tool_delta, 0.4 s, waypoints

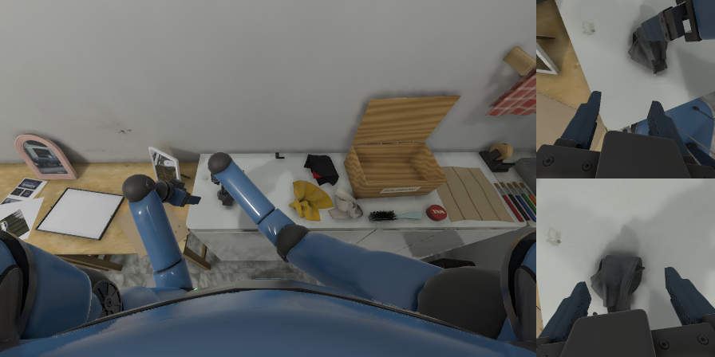R -156 723 445, -4 94 33, 99 0 12, 94. L -287 668 343, 22 91 37, 86 0 -50, 60. Base. Head 0 58. Camera 832, 0 85 53, 100 0 0

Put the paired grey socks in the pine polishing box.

R499490514498500505500 L500500500
